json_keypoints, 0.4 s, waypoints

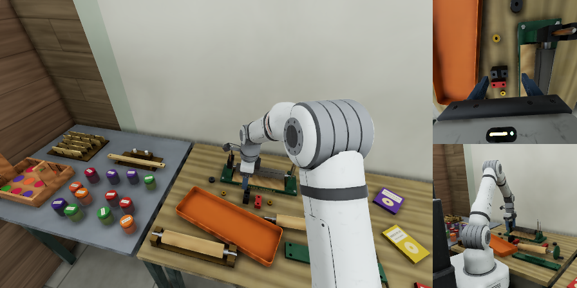R 533 317 109, 0 -1 -100, 98 21 0, 73. Camera 0 188 728, 69 34 -63, 44 -90 0
{"arm": {"points": [533.3, 317.1, 228.5, 487.9, 306.6, 108.7, 578.4, 326.5, 108.4]}}

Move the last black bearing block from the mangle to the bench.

{"arm": {"points": [597.7, 397.4, 335.8, 552.2, 386.8, 216.0, 642.6, 406.8, 215.7]}}
